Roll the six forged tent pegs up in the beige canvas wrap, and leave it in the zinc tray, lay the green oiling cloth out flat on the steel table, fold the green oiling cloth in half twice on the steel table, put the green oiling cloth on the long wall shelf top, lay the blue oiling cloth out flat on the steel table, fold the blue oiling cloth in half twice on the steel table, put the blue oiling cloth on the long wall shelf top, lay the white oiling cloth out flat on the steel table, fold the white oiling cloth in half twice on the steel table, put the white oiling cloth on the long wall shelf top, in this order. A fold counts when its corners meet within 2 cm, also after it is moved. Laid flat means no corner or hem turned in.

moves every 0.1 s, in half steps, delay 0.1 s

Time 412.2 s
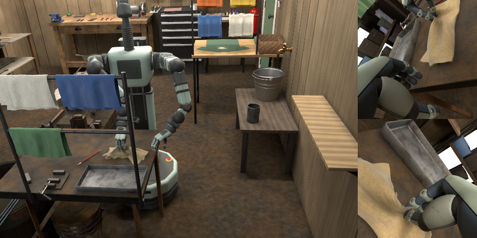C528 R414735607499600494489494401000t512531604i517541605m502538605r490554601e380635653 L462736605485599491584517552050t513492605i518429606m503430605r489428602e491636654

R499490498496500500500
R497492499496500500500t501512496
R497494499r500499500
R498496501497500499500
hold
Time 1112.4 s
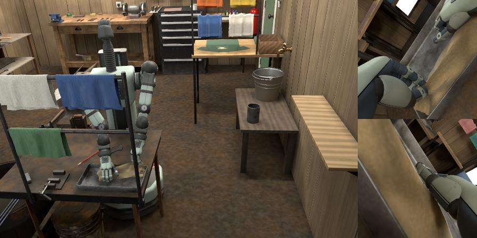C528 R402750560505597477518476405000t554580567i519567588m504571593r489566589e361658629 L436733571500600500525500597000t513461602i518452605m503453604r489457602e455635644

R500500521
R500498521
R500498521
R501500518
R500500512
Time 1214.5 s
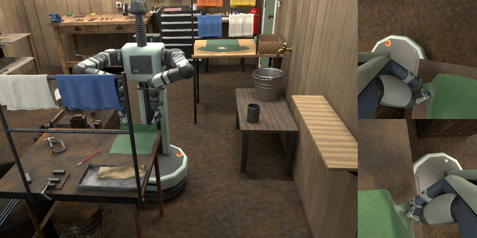C528 R402733675528576442467565569000t512536604i518541605m502539606r490538602e348647684 L450733671460576449453435440000t513467605i518459605m504459606r490462602e505647667

R496468461503500501500 L496468461502500496500e498466501
R496468461504500502500 L494468462502500496500e489458501
R495466459504500502500e509468500 L495466459503500498500e489462504
R495464459504500502500e516460500 L495464459503500498500
R495466459505500502500e516464500 L495466459503500498500
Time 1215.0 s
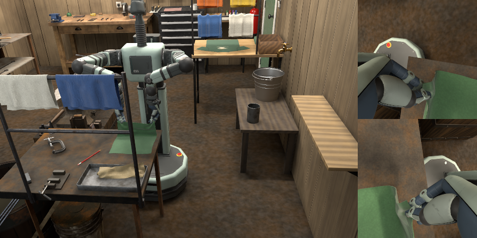C528 R401724663527579445466562571000t512536604i518541605m502539606r490538602e349637685 L449724659462579452451439438000t513467605i518459605m504459606r490462602e504636668

R497470458505500502500 L495470459505500497500e483470503
R495476459504500502500e521474497 L495474459504500495500e476466502
R493482460504500502500e528472496 L495482459502500496500e475476500
R495492459504500502500 L494494462502500496500
R496506461504500502500 L496506461504498495500
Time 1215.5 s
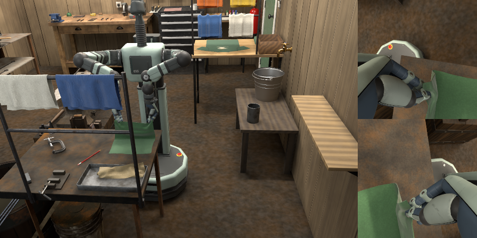C528 R400718652525582448465557574000t512536604i518541605m502539606r490538602e355630684 L447718647464582455449443436000t513467605i518459605m504459606r490462602e499630668

R496518461504500502500 L496518461505498497500
R495526459504500502500 L495526459503500498500
R496532461505500504500 L496534461502500496500
R495538464506500503500 L497538463504500495500
R496538465505500502500 L496538465505500497500
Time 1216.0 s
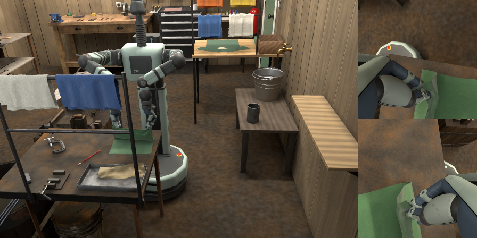C528 R398724641523585452463553576000t512536604i518541605m502539606r490538602e364635680 L446725636468585458448447433000t513467605i518459605m504459606r490462602e489635666

R495538466504500502500 L496536468503500498500
R496536468 L495536471502500496500
R497534470503500501500 L496536472502500496500
R496538472504502502500 L497536474
R496538472 L498536476502500499500
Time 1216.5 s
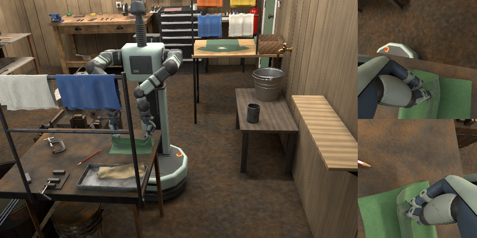C528 R397735631522587456462549579000t512536604i518540605m502539606r490538602e375645677 L445735628470587462446451431000t513467605i518459605m504459606r490462602e479644665

R498534476501500502500 L498534480502500499500
R498530480 L498530485501500497500
R499520489 L500522491
R499512494500500500500 L498512497
L500504500
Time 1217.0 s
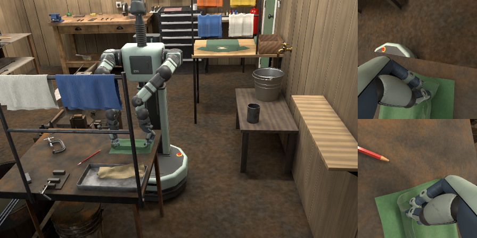C528 R397743626521588457462548579000t512536604i518540605m502539606r490538602e382652677 L444743623471588463445453431000t513467605i518459605m504459606r490462602e472650666

hold
hold
hold
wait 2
R498498505 L503498505
R497500506
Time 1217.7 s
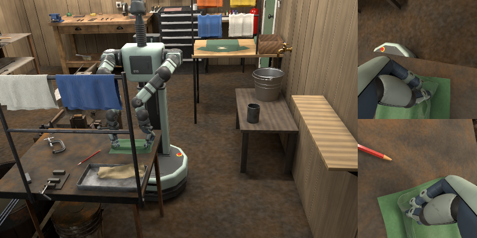C528 R397743625521588457462547579000t512536604i518540605m502539606r490538602e384653677 L444744622471588463445453431000t513467605i518459605m504459606r490462602e471651666

hold
hold
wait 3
R499496503
Rt503523489i498487494m502494496r499502500 L499498503t503475488i498513493m500507495r500499500
R501496502t502513495i499494497m501498497 L498496501t501485494i499506497m500503497r500498500
